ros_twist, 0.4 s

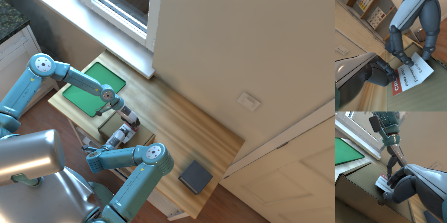R 394 1 99, 38 10 -92, 93 -2 38, 22, tips 15 27 124, 21 64 125, 4 64 125. L 478 1 89, 4 -21 -98, -17 96 -21, 0, tips 14 -46 122, 23 -50 125, 4 -49 124. Base. Camera 107 -304 1318, 40 16 -90, 61 -78 13

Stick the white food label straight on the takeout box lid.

right_twist: {linear: {x: -0.043, y: -0.022, z: 0.025}, angular: {x: -0.05, y: 0.31, z: 0.45}}
right_gripper: {position: 0.021}
right_thumb: {thumb_x: 0.000, thumb_y: 0.000, thumb_z: 0.000}
right_index: {index_x: 0.000, index_y: 0.000, index_z: 0.000}
right_middle: {middle_x: 0.000, middle_y: 0.000, middle_z: 0.000}
left_twist: {linear: {x: 0.000, y: 0.000, z: 0.000}, angular: {x: 0.00, y: 0.00, z: 0.00}}
left_gripper: {position: 0.000}
left_thumb: {thumb_x: 0.000, thumb_y: 0.000, thumb_z: 0.000}
left_index: {index_x: 0.000, index_y: 0.000, index_z: 0.000}
left_middle: {middle_x: 0.000, middle_y: 0.000, middle_z: 0.000}
cmd_vel: {linear: {x: 0.000, y: 0.000}, angular: {z: 0.000}}
